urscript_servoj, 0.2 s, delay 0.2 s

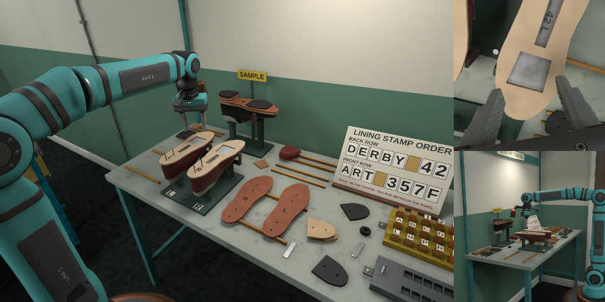R joints 6 -5 101 1 80 -23, 616 -58 201, 7 1 -100, -29 96 -1, 56. Camera -123 -499 611, 78 34 -52, 36 -93 -7
servoj([0.1124, -0.0906, 1.7619, 0.0202, 1.4034, -0.4074])
rq_move(126)

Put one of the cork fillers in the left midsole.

servoj([0.0216, 0.0752, 1.6315, 0.0663, 1.3377, -0.6762])
